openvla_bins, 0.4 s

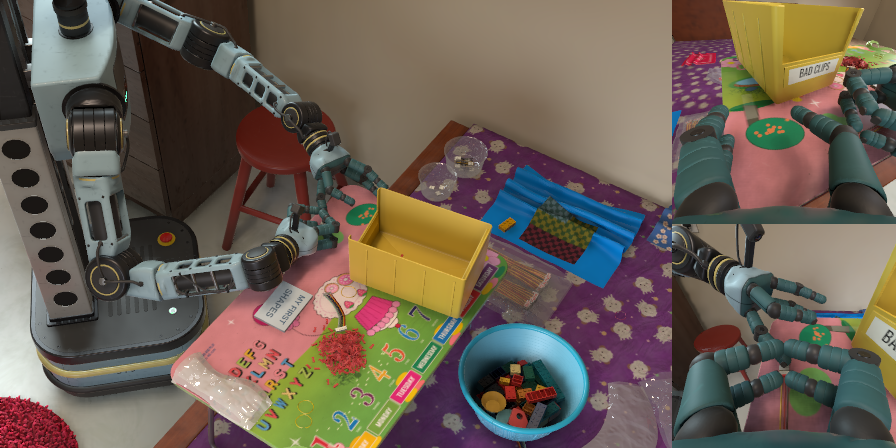R -27 -17 2023, 51 -46 73, 85 39 -35, 0, tips 19 -7 108, 19 7 108, -19 9 109, -19 -9 109. L 37 -47 2053, 50 82 -28, -84 38 -38, 64, tips 19 14 131, 19 -66 131, -19 -66 131, -19 67 131. Camera 2259, 0 -67 -75

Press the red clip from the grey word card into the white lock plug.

131 125 132 128 128 128 1 128 128 128 128 128 128 128 128 128 128 128 128 128 128 128 128 128 128 147 128 128 128 128 128 128 128 128 128 128 128 128
